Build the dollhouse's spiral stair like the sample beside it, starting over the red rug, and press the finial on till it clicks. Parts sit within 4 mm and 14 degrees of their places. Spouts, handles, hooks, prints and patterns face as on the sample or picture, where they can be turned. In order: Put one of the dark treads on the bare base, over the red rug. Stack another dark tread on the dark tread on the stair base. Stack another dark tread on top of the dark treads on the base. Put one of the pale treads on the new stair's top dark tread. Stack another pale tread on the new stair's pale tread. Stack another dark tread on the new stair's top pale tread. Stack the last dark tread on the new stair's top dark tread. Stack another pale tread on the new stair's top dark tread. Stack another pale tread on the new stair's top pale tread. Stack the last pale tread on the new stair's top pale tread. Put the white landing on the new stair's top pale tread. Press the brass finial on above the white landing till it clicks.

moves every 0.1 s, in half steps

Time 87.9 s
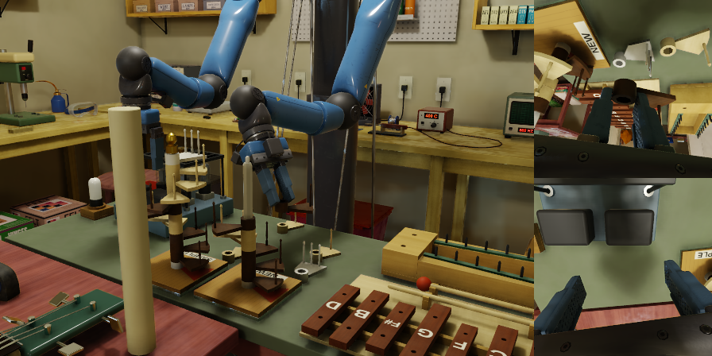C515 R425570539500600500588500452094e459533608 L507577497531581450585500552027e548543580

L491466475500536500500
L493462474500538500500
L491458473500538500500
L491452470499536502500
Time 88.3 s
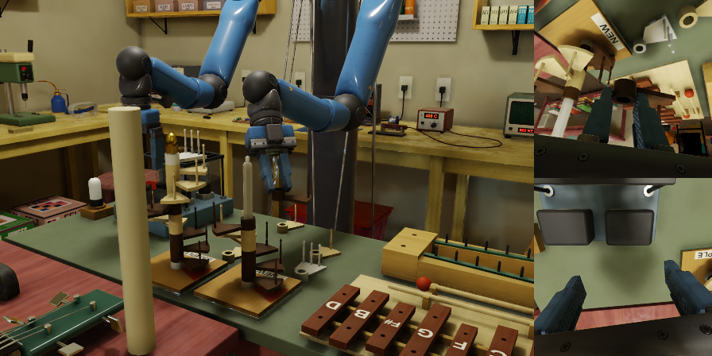C515 R425570539500600500588500452094e459533608 L506569491515581443597500525027e550544579

L490444464499536502500
L490440461500536500500
L490442464500538500500
L491446467500538500500
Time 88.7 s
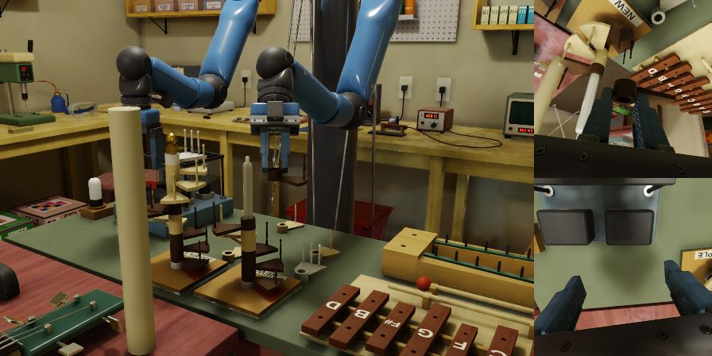C515 R425570539500600500588500452094e459533608 L503556483498581441600500497027e551542574

L489452468500536500500
L488456473500536500500
L487464477500538500500
L489470478500536500500
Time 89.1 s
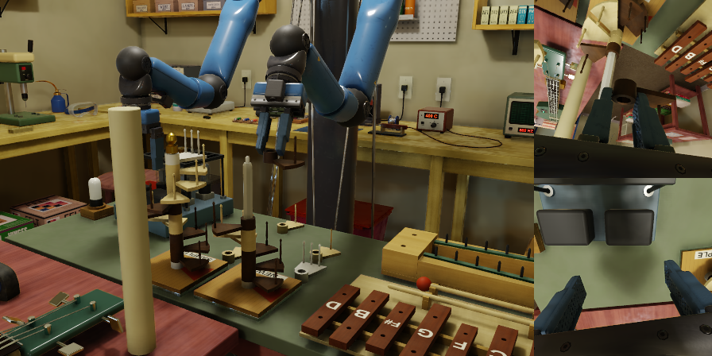C515 R425570539500600500588500452094e459533608 L501547477481581444595500468027e551539567

L492478484500528500500
L493484489500520500500
L497492495500512500500
hold
